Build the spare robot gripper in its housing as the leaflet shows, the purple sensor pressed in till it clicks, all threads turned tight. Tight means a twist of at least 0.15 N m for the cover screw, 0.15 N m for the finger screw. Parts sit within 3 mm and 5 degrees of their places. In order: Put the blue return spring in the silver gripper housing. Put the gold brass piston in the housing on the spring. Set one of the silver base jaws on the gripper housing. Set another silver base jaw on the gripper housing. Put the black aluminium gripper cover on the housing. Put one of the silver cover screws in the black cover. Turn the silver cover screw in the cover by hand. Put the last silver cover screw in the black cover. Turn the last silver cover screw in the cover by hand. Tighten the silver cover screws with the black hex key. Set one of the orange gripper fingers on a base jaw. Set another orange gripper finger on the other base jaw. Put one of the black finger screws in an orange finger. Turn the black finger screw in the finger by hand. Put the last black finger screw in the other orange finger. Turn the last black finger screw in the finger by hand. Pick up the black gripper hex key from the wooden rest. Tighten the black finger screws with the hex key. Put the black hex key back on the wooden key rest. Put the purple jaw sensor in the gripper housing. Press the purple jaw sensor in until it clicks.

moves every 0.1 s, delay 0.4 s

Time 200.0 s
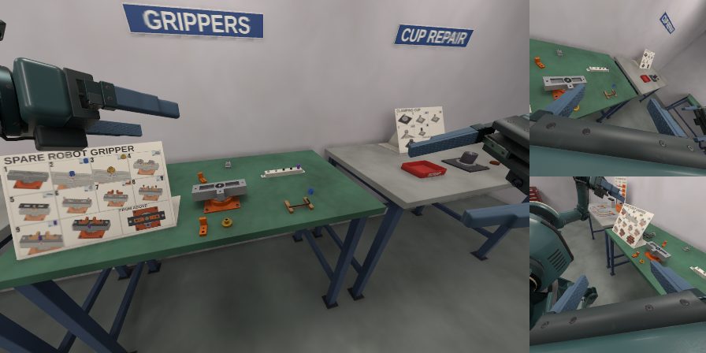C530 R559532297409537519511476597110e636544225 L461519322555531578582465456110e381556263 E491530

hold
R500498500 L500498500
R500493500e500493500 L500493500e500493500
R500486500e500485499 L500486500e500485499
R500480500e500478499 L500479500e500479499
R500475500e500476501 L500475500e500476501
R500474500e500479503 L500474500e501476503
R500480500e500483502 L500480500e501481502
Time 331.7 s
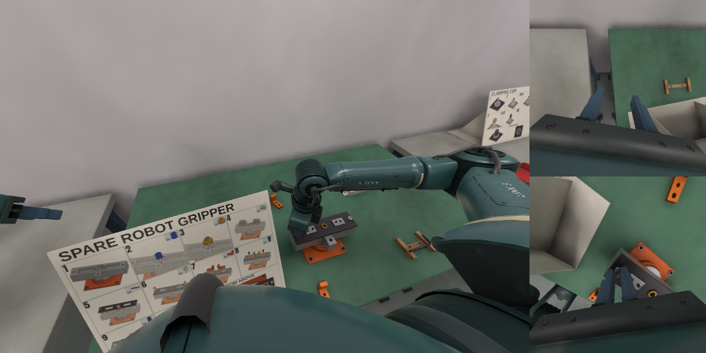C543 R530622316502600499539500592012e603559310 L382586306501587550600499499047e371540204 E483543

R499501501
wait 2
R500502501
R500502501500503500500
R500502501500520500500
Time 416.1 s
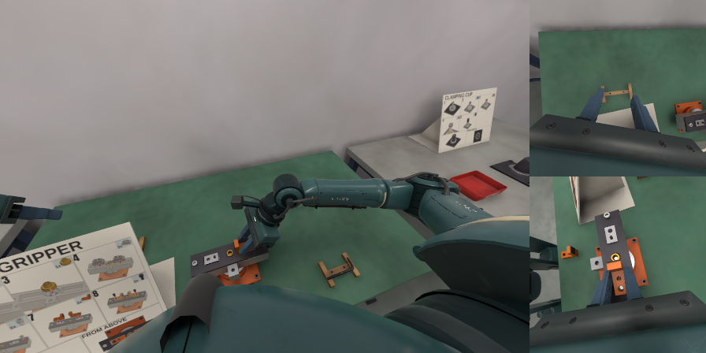C543 R489621305449584482470501595021e592576310 L382586306501587550600499499047e371539204 E483543

hold
hold
hold
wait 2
R500496500
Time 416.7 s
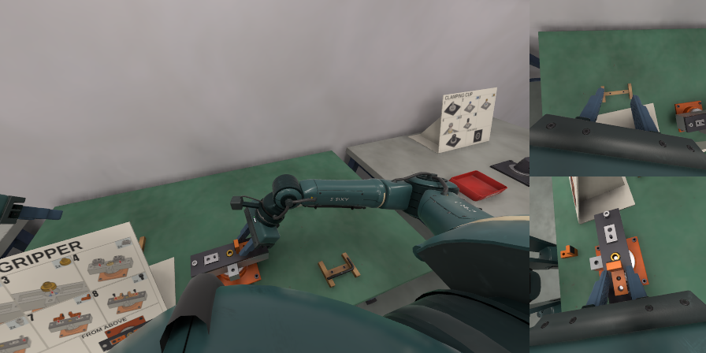C543 R489622304449584482469502595034e591576310 L382586306501587550600499499047e371539204 E483543

R500491500
R501485500
R500479499500500500497
R497477493
R494478485501501500500
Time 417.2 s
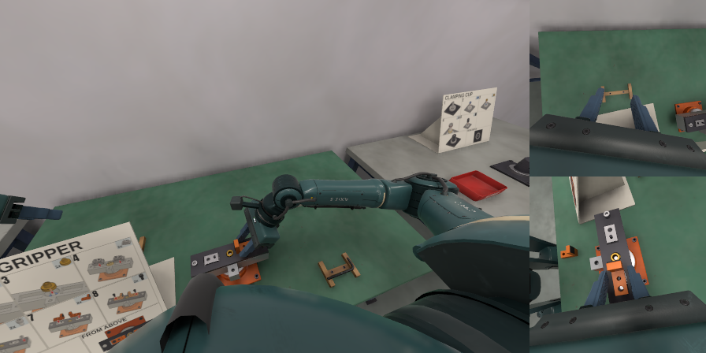C543 R489620304449584482469502595034e591575311 L382586306501587550600499499047e371539204 E483543

R491484475501501499500
R488490466500501498500
R485498459500501498500
R484504456501501498500
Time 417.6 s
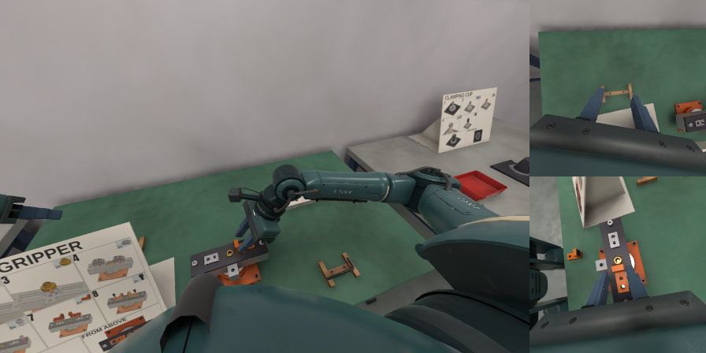C543 R489612302449585483470501595031e590572313 L382586306501587550600499499047e371539204 E483543

R484512456501501498500
R485519459501502498500e464520498
R487527465501502498500e470522493
R490531471501501498500
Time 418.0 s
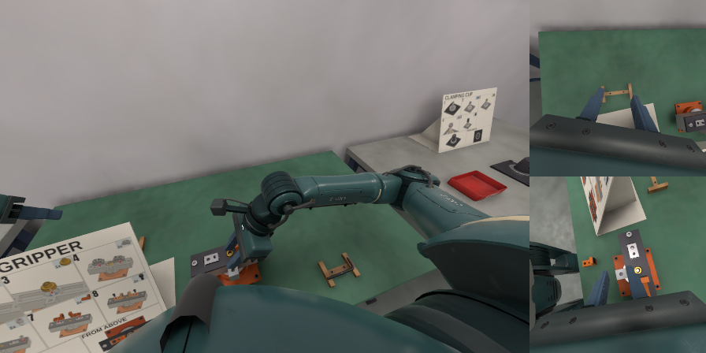C543 R483609287451586485472501596031e578577315 L382586306501587550600499500047e371539204 E483543

R493530479501501498500
R495526486500501498500
R498519493500501499500
R499512498
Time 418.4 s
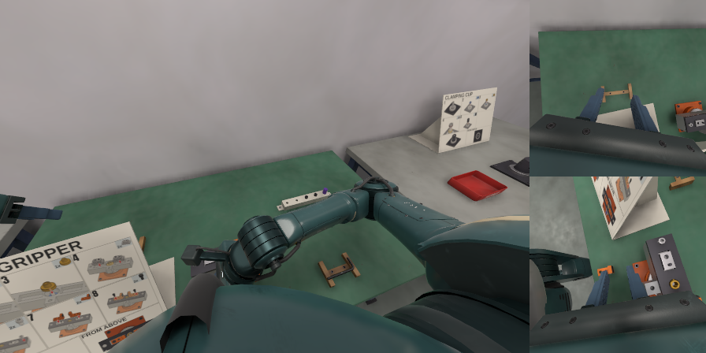C543 R477618271454588488474500597031e565586312 L382586306501587550600499500047e371539204 E483543

R500506500
hold
hold
hold
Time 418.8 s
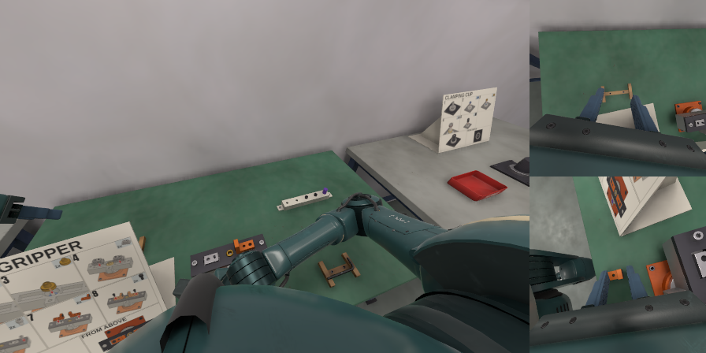C543 R475628266456589489475499597031e563591309 L382586306501587550600499499047e371539204 E483543

R500502501
R500505501500499499500
R501508501
R500511500500498500500
R500514500
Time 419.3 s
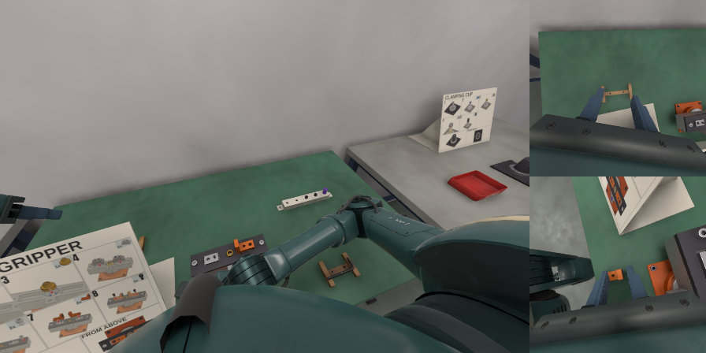C543 R475629266456589489475499597031e563591309 L382586306501587550600499499047e371539204 E483543

R500515501500499500500
R501514501
R500512500
R500508500
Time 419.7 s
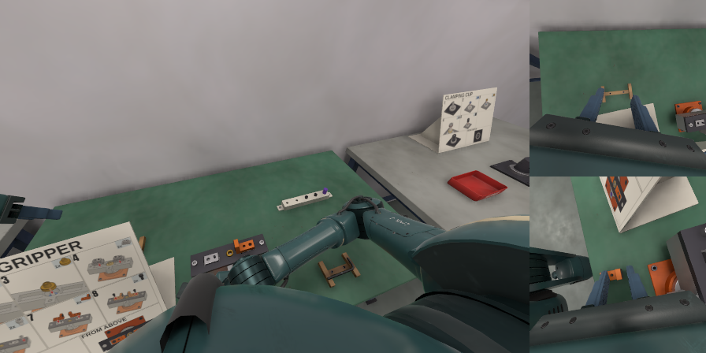C543 R475633266457589488474500596031e564592308 L382586306501587550600499499047e371539204 E483543

R500505500
R500503500
hold
hold
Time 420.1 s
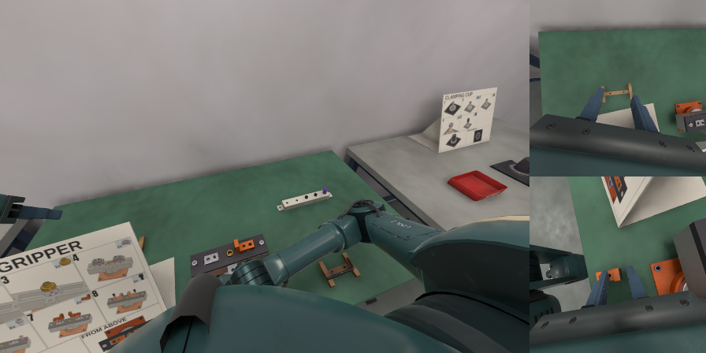C543 R475639266457589488473500596031e565594306 L382586306501587550600499500047e371539204 E483543

R500500500500500500469
hold
hold
hold
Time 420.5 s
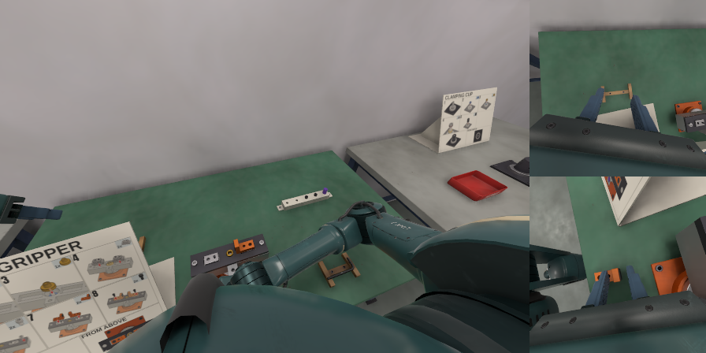C543 R475640266457589488473500596031e566594306 L382586306501587550600499500047e371539204 E483543

hold
hold
hold
hold
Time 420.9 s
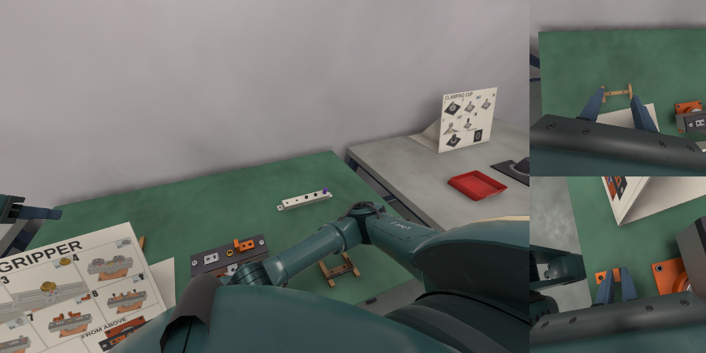C543 R475640266457589488473500596012e566594306 L382586306501587550600499499047e371539204 E483543

R500496500
R500491500
R500485502500503500500
R500481504500506500500
R499478506499510500500
R499477508499513500500
R500477509500516500500
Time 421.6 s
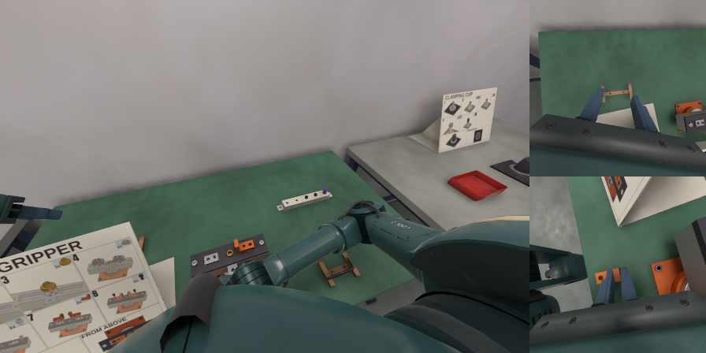C543 R476638266457589488473500596012e565593307 L382586306501587550600499499047e371539204 E483543

R500478510500517500500e492499501
R500479511500518500500
R499479512500518500500
R500479511499518500500
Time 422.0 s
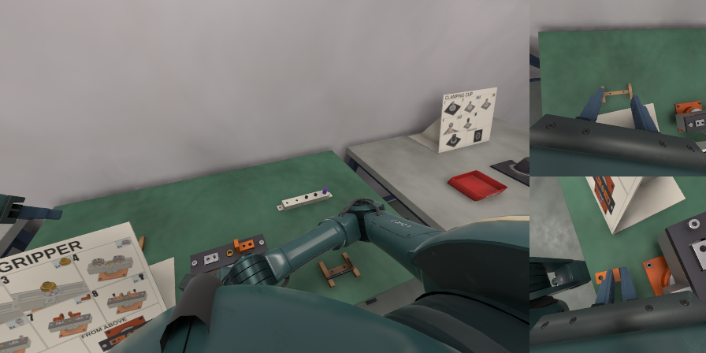C543 R475628269455589495489500599012e563593307 L382586306501587550600499499047e371539204 E483543

R500479511499518500500
R500479510500518500500e482493506
R501480511500518499500e481486511
R501484513500518499500e484483513
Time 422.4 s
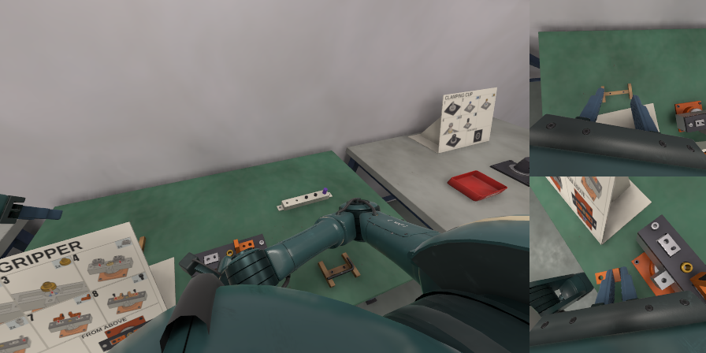C543 R475620274455589506513500599012e560593307 L382586306501587550600499499047e371539204 E483543

R500488516499518500500e488483512
R500492519499518500500e492483512
R500495522500518499500e495484511
R500499524500517499500e498483510
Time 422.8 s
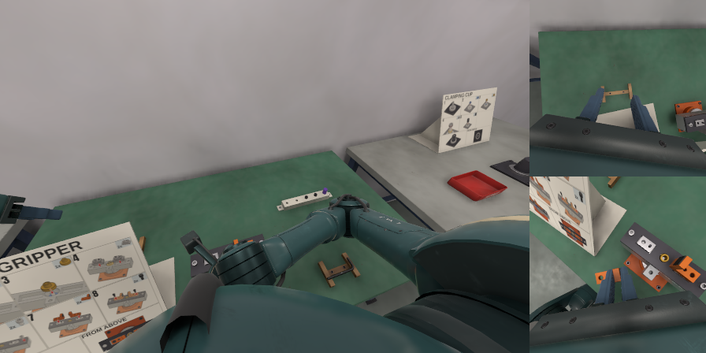C543 R475611278459589517539500592012e553591310 L382586306501587550600499500047e371539204 E483543

R501500524500517500500e500483509
R501501524500518500500e500483509
R501502523500518500500e498484508
R501504520500518500500e497486507
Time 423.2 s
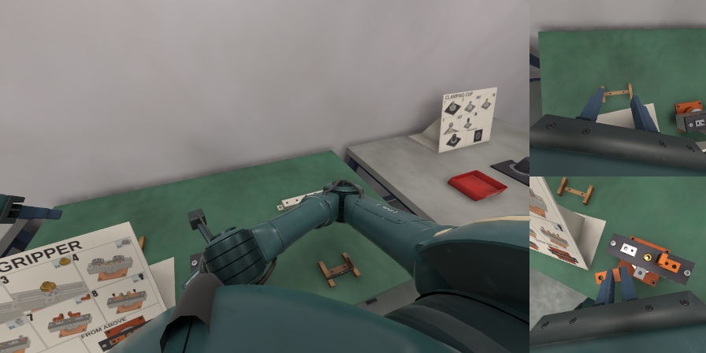C543 R476607288466590529565500576012e549581316 L382586306501587550600499500047e371539204 E483543

R501507516500517500500e495488505
R501510510500515500500e495490504
R501512506500513500500e493492502
R501510503500510500500e494493502
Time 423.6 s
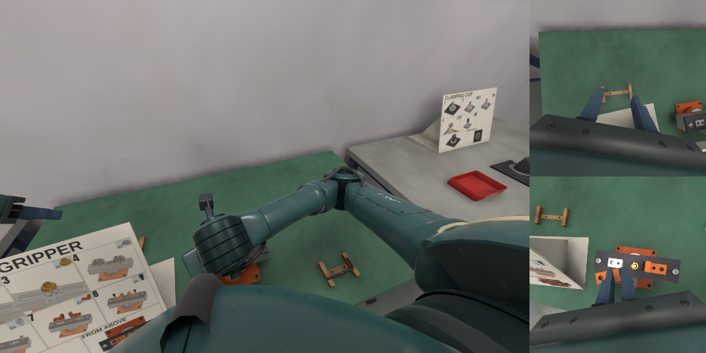C543 R476607297474589536581500559012e549576318 L382586306501587550600499500047e371539204 E483543

R501507501499506500500e496495501
R500503500499503500500e498497501
hold
hold
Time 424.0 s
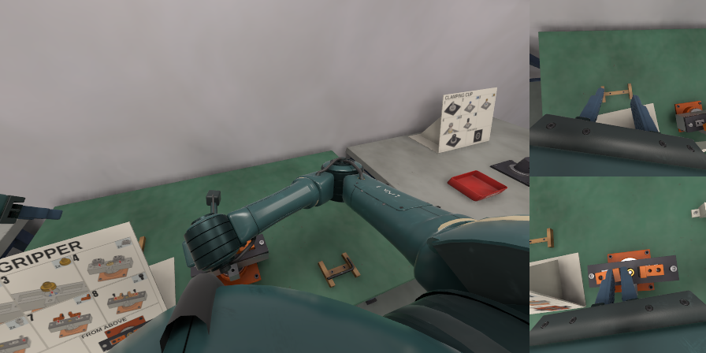C543 R477612302484589542593500536012e546571320 L382586306501587550600499500047e371539204 E483543

hold
R500501499501501499500
R501502498e494494501
R501502498501501499500e495490503
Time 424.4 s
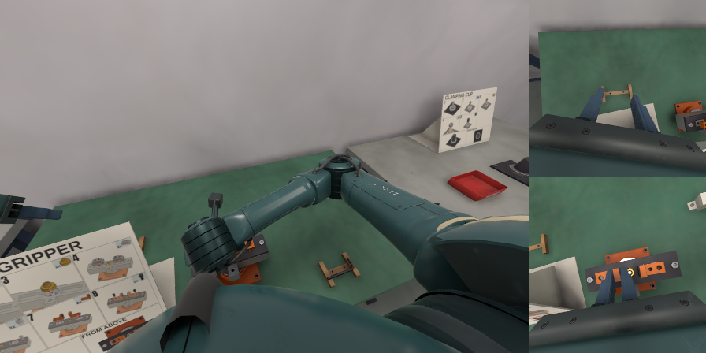C543 R477613302485589542595500532012e546570320 L382586306501587550600499499047e371539204 E483543

R500503499500501499500e496492502
R500505499e497493502
R500507500e498493502
R500506500e499493502
R501505499e498494501
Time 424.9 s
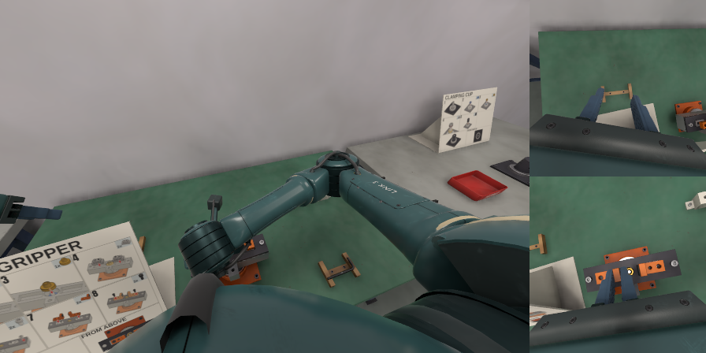C543 R477613302487589544595499531012e544567321 L382586306501587550600499500047e371539204 E483543

hold
hold
hold
R500501500500500499512
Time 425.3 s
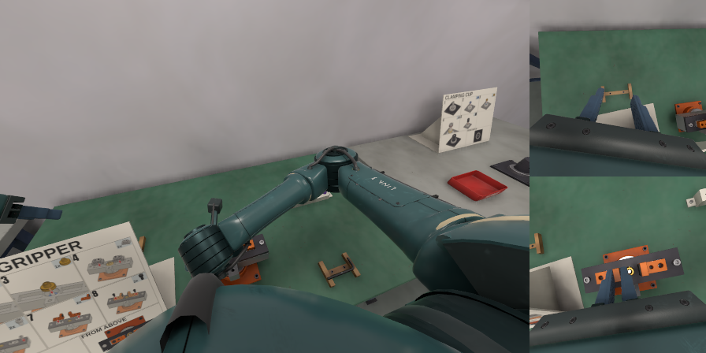C543 R477616302488589544595498530012e543565322 L382586306501587550600499499047e371539204 E483543

hold
hold
hold
hold
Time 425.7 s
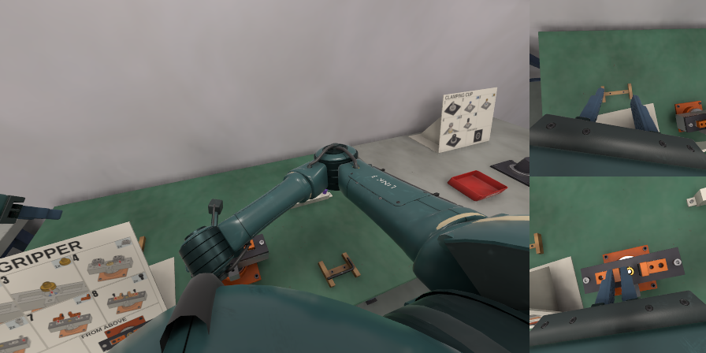C543 R477616302488589544595498530014e543564322 L382586306501587550600499499047e371539204 E483543

hold
R500496500
R500491500
R501483500e499482505
R502479501500499500503e500473507
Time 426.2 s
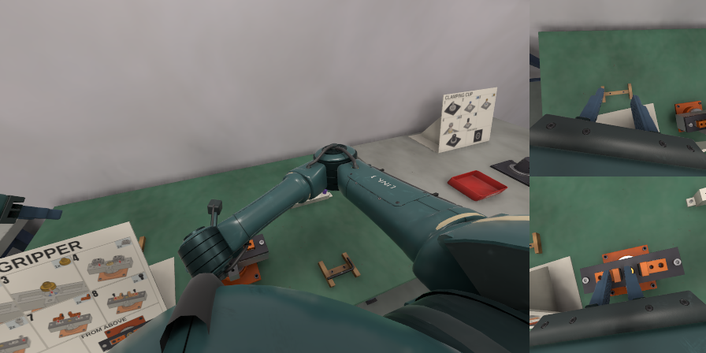C543 R477616302488589544595498530024e543564322 L382586306501587550600499499047e371539204 E483543

R506479506499497500500e510476507
R513484512498495499500
R521492520496491498500
R528501526495488497500
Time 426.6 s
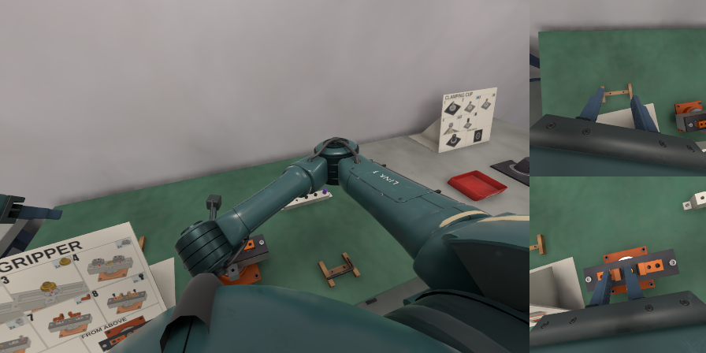C543 R477611302488589544595498530024e542561323 L382586306501587550600499499047e371539204 E483543

R534508531495486497500
R537513533495485497503
R538514534495485497500
R538514534495485496500
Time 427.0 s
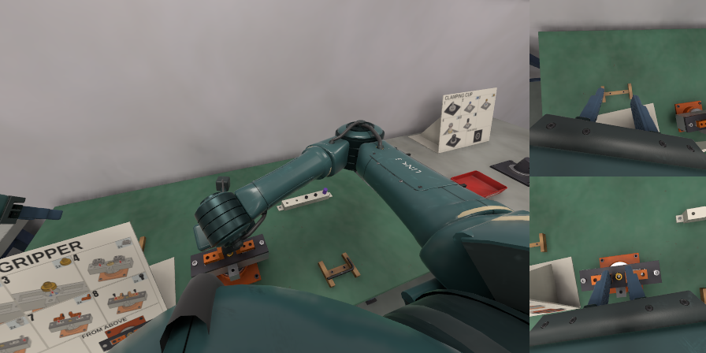C543 R484606308485591538592498540027e552553326 L382586306501587550600499499047e371539204 E483543

R538514535495484495500
R539514535495484495500
R539514535495484495500e531494485
R540514535496484494500e522494488
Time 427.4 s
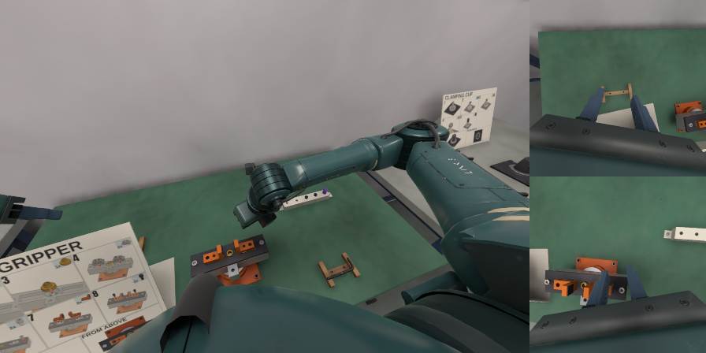C543 R500611322482595527581498559030e579551323 L382586306501587550600499499047e371539204 E483543

R540513535496484494500e517496490
R540514534496484494500
R540514535497485494500
R539514534497485493500
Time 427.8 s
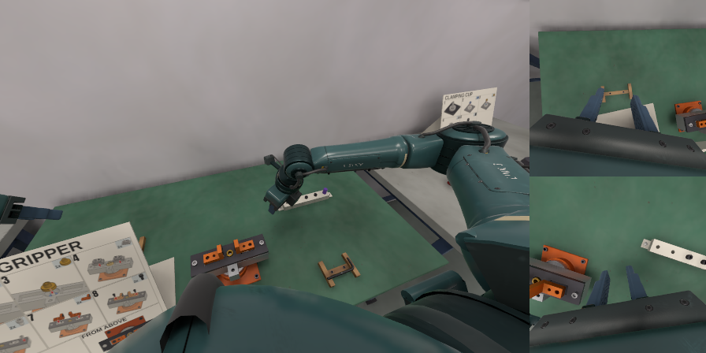C543 R519618338485598513562499578030e598549315 L382586306501587550600499499047e371539204 E483543

R537516532497484493500
R532517528498485494500
R525518522499487495500
R517517515499490495500
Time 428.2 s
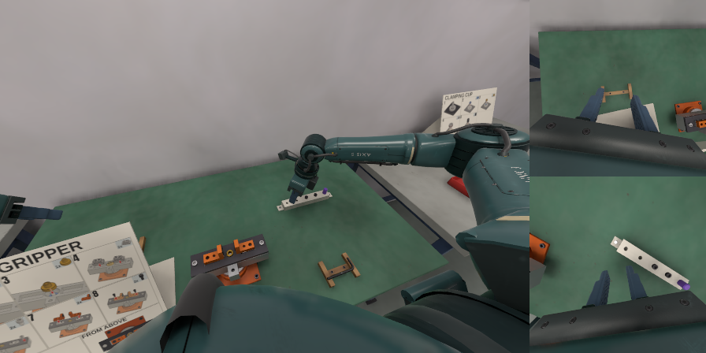C543 R534623351490599505546500589030e601549313 L382586306501587550600499499047e371539204 E483543

R509514507499493496500
R504510503500496498500
R501506500
R500502500
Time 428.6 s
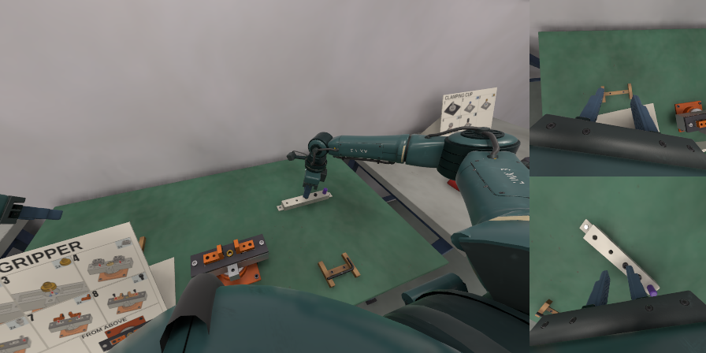C543 R547631362498600500525501597030e599552314 L382586306501587550600499500047e371539204 E483543

R499500500500500500500
hold
R500500500
R501502501
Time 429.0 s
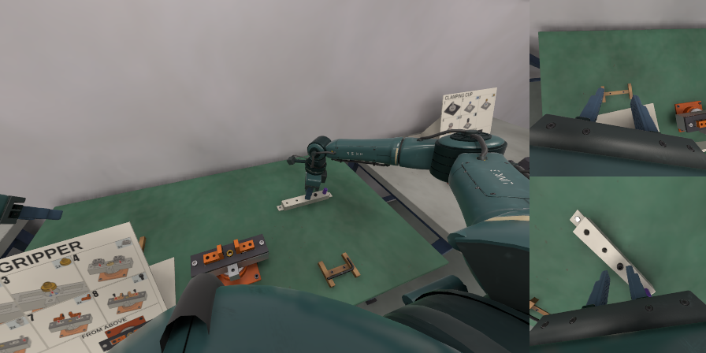C543 R549634363500600500521500598030e598553315 L382586306501587550600499499047e371539204 E483543

R501504502
R500507502
R500510502
R501511502
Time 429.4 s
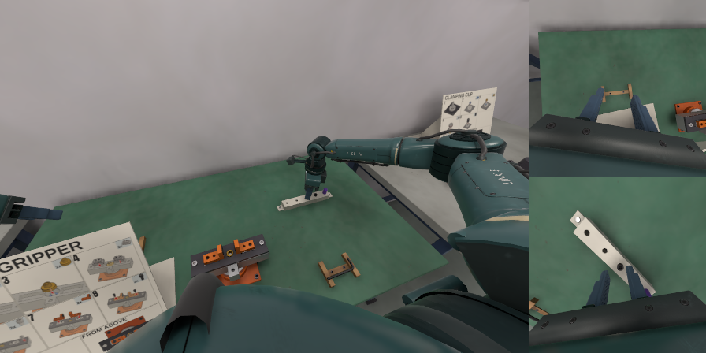C543 R549634363500600499521500598030e598553315 L382586306501587550600499499047e371539204 E483543

R500510501
R500508501
R500505501
R500502500
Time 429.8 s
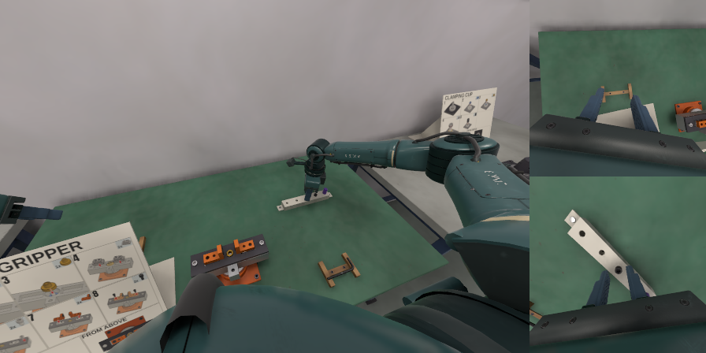C543 R549638364500600499521501598030e596555315 L382586306501587550600499499047e371539204 E483543

R500502500500499500470
hold
hold
hold
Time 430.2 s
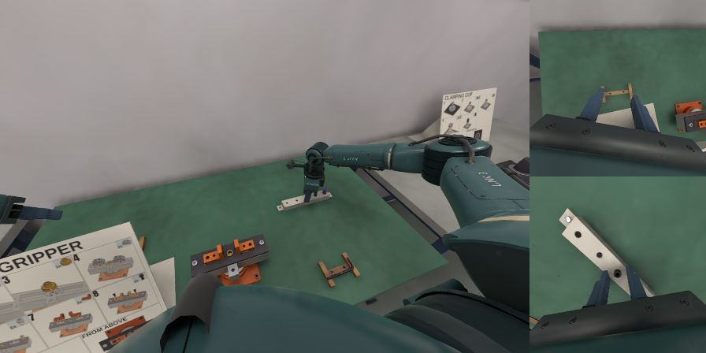C543 R549640365500600500521500598030e595556316 L382586306501587550600499499047e371539204 E483543

hold
hold
hold
hold
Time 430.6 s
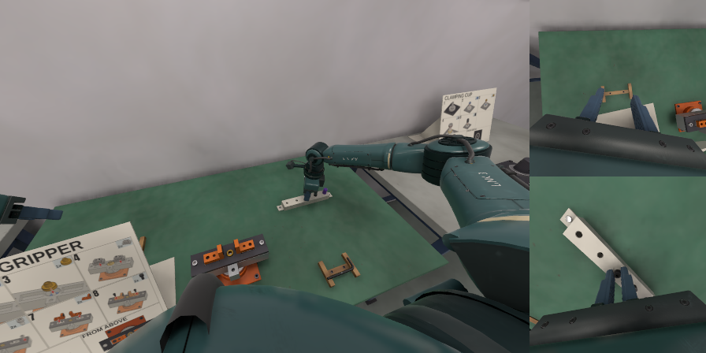C543 R549640365500600499520500598012e595556316 L382586306501587550600499499047e371539204 E483543

R501498500
R501493500
R499484500
R497476498501498500500
R495472495500495500500e506484499
R492472493500492500500
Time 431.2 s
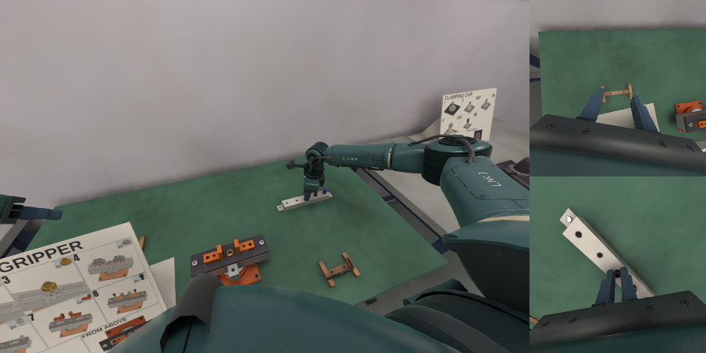C543 R549640364500600499520500598012e596555315 L382586306501587550600499499047e371539204 E483543

R487473490500487500500
R483475486500484500500
R482477484499482500500
R482478484499481500500
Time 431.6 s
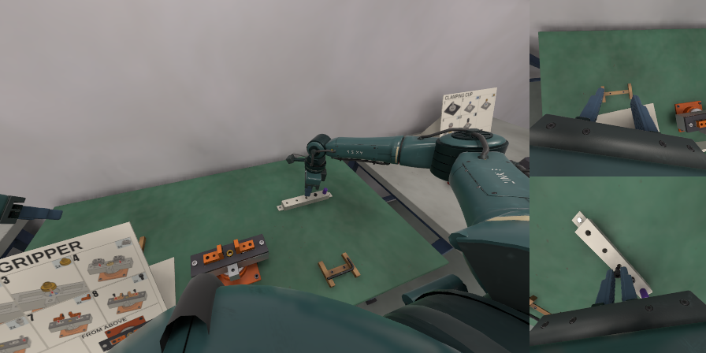C543 R548631363500600500517500599012e598551315 L382586306501587550600499500047e371539204 E483543

R481478484500481500500
R481478484500481500500
R481478484500481499500
R480478484500481500500
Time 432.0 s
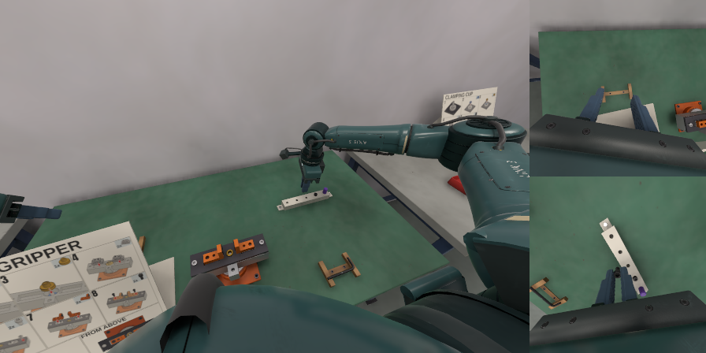C543 R540618357500600500491500600012e598545315 L382585306501587550600499500047e371539204 E483543

R480479483500482500500
R480481483500482500500
R479486482500481500500
R477490481499481500500
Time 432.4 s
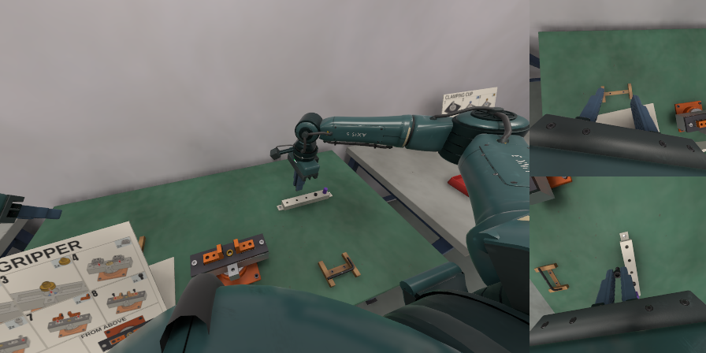C543 R533610351500600500466500594012e597542316 L382585306501587550600499499047e371539204 E483543

R475495479499481500500
R475498479500481500500
R475500478500481500500e480496508
R475500478500481500500
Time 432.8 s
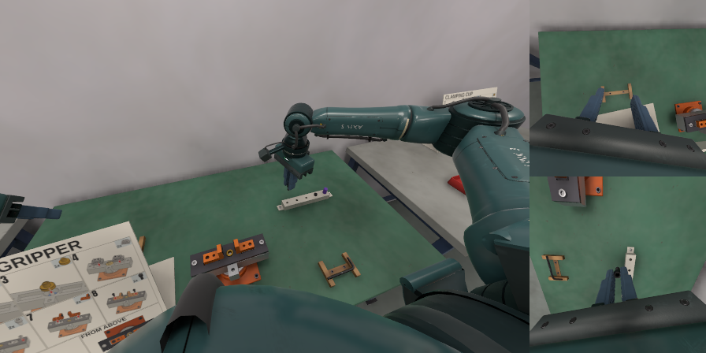C543 R523601343500600500438500579012e592539319 L382585306501587550600499499047e371539204 E483543

R475500478500482500500
R474501478500482501500
R474500478500481501500
R474500478500481500500
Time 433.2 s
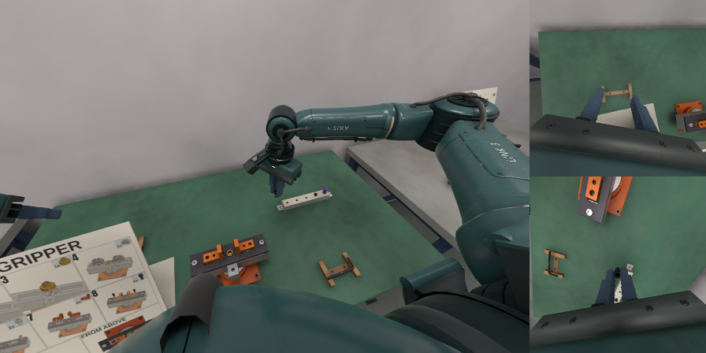C543 R513601335500600500421500561012e586539321 L382585306501587550600499499047e371539204 E483543

R475500478500481500500
R475500478500481500500
R474500478500481500500
R474500479500482500500
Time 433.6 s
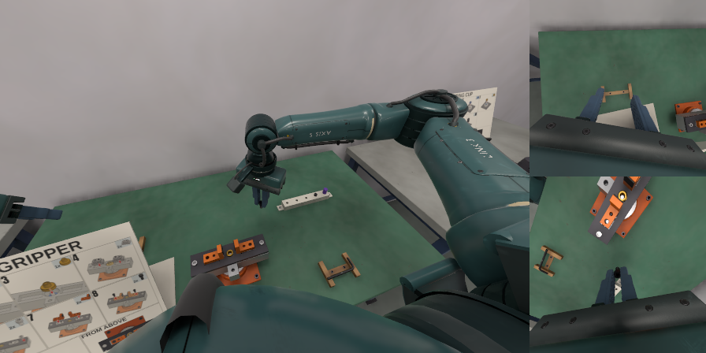C543 R501601324500600500406500533012e573539325 L382586306501587550600499500047e371539204 E483543

R475500479500482501500
R475499478500481501500
R475500478500481500500
R475500478500481500500
